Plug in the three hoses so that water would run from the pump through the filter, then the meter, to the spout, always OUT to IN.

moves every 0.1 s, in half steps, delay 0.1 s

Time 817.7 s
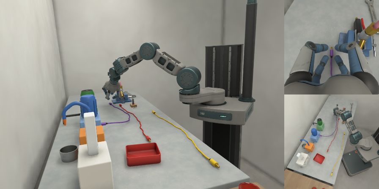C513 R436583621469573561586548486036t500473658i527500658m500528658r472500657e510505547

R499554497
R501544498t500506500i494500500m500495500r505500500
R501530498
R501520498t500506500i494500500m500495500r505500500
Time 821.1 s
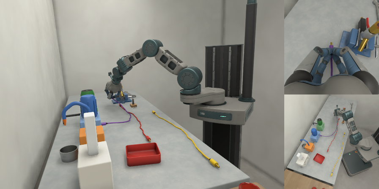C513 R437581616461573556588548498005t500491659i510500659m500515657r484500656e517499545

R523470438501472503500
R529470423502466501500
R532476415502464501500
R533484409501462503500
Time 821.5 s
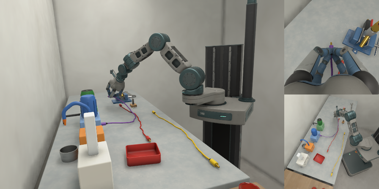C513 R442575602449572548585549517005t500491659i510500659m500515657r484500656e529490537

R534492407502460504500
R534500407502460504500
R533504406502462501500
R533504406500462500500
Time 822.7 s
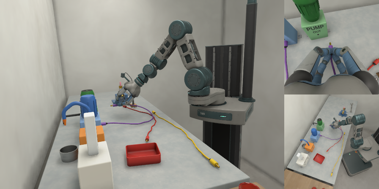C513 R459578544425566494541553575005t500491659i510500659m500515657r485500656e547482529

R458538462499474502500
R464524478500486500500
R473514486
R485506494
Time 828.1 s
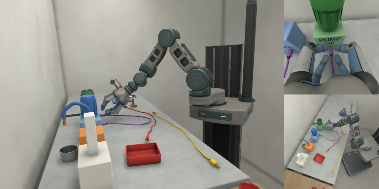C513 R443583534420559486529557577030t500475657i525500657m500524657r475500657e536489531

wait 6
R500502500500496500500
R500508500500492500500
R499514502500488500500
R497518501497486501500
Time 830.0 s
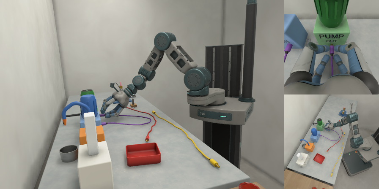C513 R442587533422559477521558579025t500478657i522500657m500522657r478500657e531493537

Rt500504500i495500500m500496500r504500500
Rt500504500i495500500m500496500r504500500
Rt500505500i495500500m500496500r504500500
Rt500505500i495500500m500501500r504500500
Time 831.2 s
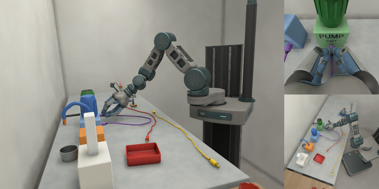C513 R442587533422559477520558579009t500490660i511500661m500518658r482500657e531493537

R498500499t500509495i486500493m500490497r509500497
R494496498t500510496i486500493m500491497r509500497
R489494495t500511495i485500492m500490495r510500496
R481494492t500512494i483500491m500488494r511500495
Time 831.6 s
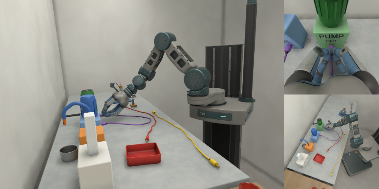C513 R442587533422559477521558579006t500491659i510500660m500516657r485500657e531493536

R475496490i482500490m500487494r512500494
R467496487t500513493i481500489m500486493r513500493
R464496485t500510495i486500492m500491496r509500496
R462498484t500509495i487500493m500493497r507500497
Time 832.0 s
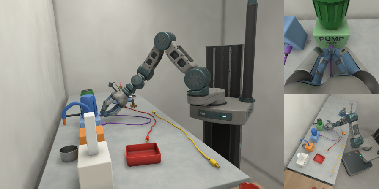C513 R439586532423560478522557579005t500491659i510500659m500515657r485500656e530493535

R464500482
hold
R465500483
Rt500509496
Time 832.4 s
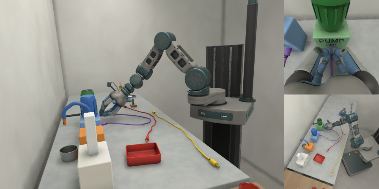C513 R439586532424561478523557579006t500491659i510500659m500516656r485500656e530493535

R471500485
R482500490
R492500497
R500500500
R504502501m500492497
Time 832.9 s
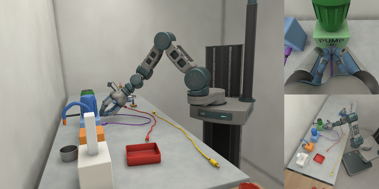C513 R439586532423560478522557579006t500491659i510500659m500516657r485500656e531492535

R506502502
R506502502
Rt500509495
Rt500510495i485500493m500491496r509500496
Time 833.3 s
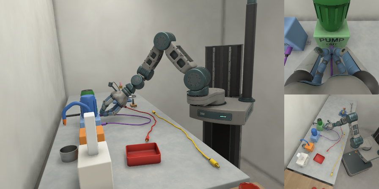C513 R440586533422559477520558579006t500491659i510500659m500516657r485500657e531493536

Rt500511494i484500491m500489495r510500495
Ri483500491m500488495r511500495
Rt500512493i482500490m500487494r512500494
Rt500513493i481500489m500486493r513500493
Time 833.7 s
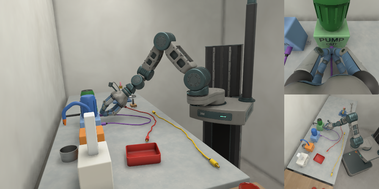C513 R440586533422558477520558579005t500491659i510500660m500515657r486500657e531493536

hold
R506498502t500507495i488500492m500491495r509500495
R508496503t500496497i501500496m500500498r500500498
R509492504t500488499i511500498m500506500r494500501
R509486504t500494500i506500499m500501501r498500501
R511480502501498498500t500486500i515500500m500512501r487500501
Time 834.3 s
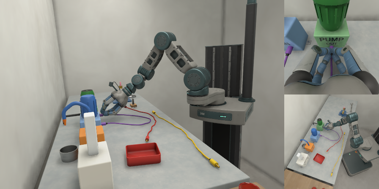C513 R441585533422559477520558579014t500484657i515500657m500517657r483500657e532491536

R516474501501494498500t500490500i511500500
R530458499501488498500m500508500r492500500
R546444490501480498500
R557450466501470496500t500499500
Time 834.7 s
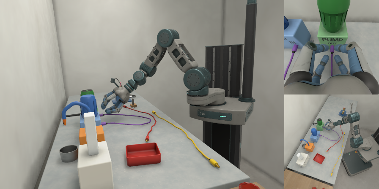C513 R446578533424560473516557581035t500473657i527500657m500527658r473500657e539486535

R561468442502464494500
R560484427503462495500
R559492421503462495500
R558496419502460494500
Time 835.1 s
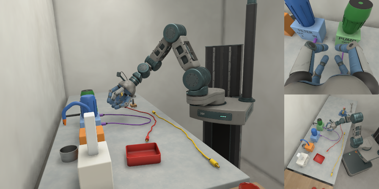C513 R459572521435562457498555584036t500473657i527500657m500527658r473500657e546482531

R556498417502460494500
R558498416503460495500
R559496417505462496500
R558496419505462496500
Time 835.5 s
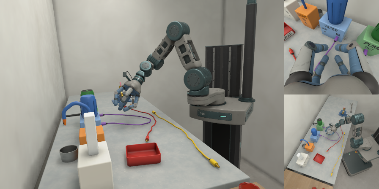C513 R472571504451566443477553581036t500473657i527500657m500527658r473500657e549481526

R558496419503462495500
R556496417505460496500
R556498417505462496500
R558502416505462496500
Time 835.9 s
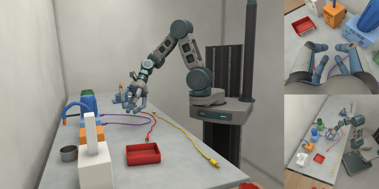C513 R485571487469569435456551574036t500473657i527500657m500527658r473500657e552479520

R557510420505462496500
R551524428506466499500
R543536440504472498500
R530534460503482499500
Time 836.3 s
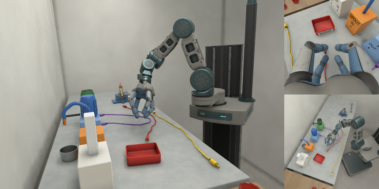C513 R497574471487572432440549563036t500473657i527500657m500527658r473500657e552480515

R515524479501490498500
R507512490500494500500
R503506495
hold
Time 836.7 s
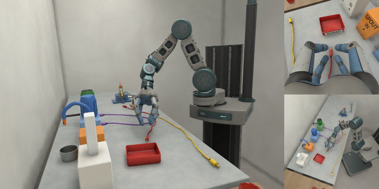C513 R500579466493573432435549559036t500473657i527500657m500527658r473500657e550481514

hold
R500500500
hold
hold
R500510500e497508498
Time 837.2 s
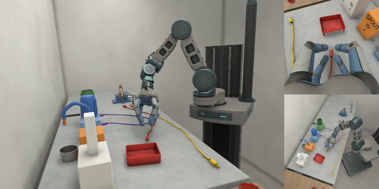C513 R500579466493573432435549559036t500473657i527500657m500527658r473500657e550481514

R502524501
R502542501
R502554501503502499500
R502552501
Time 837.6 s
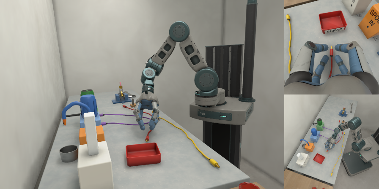C513 R501587466493573432435548559036t500473657i527500657m500527658r473500657e545484515

R503542499t500505500i495500500m500495500r505500500
R500532500
R499522502t500505500i495500500m500495500r505500500
R500512500t500505500i495500500m500494500r505500500
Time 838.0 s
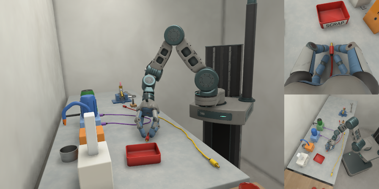C513 R501594466493573433435548559025t500477657i523500657m500521657r479500657e540488515

R500508500500500500500t500505500i495500500m500496500r504500500
Rt500505500i495500500m500497501r503500501
R500506500t500505500i495500500m500497501r499500501
Rt500505500i495500500m500503501r497500501
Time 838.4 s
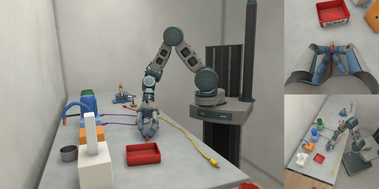C513 R501594466493573432435548559013t500484658i517500657m500516657r484500657e540488516

R499506497t500505500i495500500
Rt500505500i495500500
Rt500505500i495500500m500503501
Rt500506500i495500500
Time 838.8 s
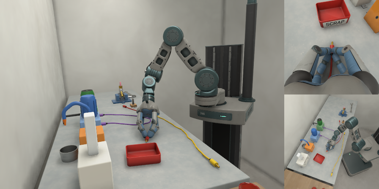C513 R501594466493573432435548559008t500489658i512500658m500516656r484500656e540488516

R500506500t500501500i494500500
Rt500507496i490500495m500494498r505500498
Rt500508496i489500494r506500498
Rt500508496
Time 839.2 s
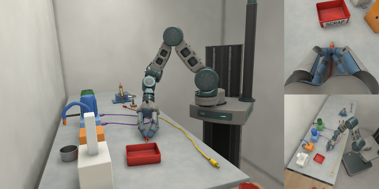C513 R501595466493573432435548559006t500490658i511500659m500515656r484500656e539488516

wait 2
R500498500
R499488497
R501470496500504500500
R500454493500506500500
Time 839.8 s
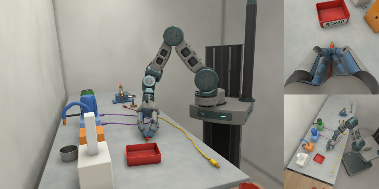C513 R501593466493573433436548559006t500491658i511500658m500515657r484500656e542487515

R502448487500512500500
R502454482500516500500
R502466487500514500500
R500480493500508500500
